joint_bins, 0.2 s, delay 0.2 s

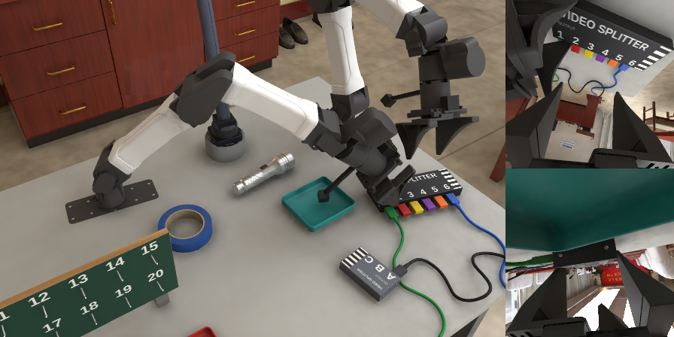R joints 63 47 72 11 77 -12, 309 260 26, 13 76 -63, -99 16 -1, 75. L joints -14 -23 126 45 74 -11, 321 326 128, 57 -15 -81, 7 99 -13, 75. Camera 891 -326 791, -68 30 -67, 41 91 0

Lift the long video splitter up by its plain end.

128 128 128 128 128 128 202 128 128 128 128 128 128 255
